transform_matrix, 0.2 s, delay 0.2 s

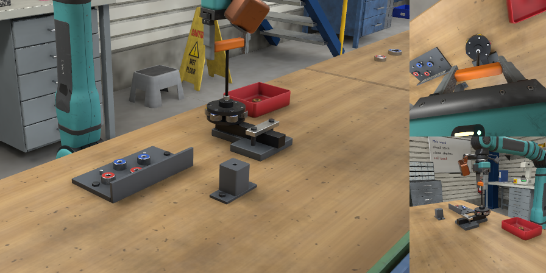R 603 12 197, 0 0 -100, 16 99 0, 83. Camera 1378 -882 483, -63 68 -38, 73 69 1
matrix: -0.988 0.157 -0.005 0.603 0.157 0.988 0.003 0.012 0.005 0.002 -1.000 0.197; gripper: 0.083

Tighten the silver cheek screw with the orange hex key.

matrix: -0.376 0.926 0.003 0.603 0.926 0.376 -0.001 0.014 -0.002 0.003 -1.000 0.196; gripper: 0.073
